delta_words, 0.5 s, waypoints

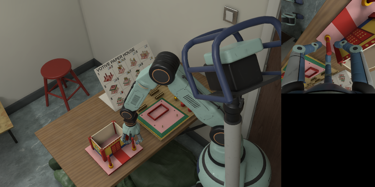R -166 1278 972, -5 100 5, -83 -7 56, 39, tips 0 -27 146, 24 14 146, -24 14 146. Base. Camera 1376, -7 69 72, 100 10 0

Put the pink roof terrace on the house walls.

R right 13 up 63 away 20 cw 2 open 1t500499500i501500500m499500500
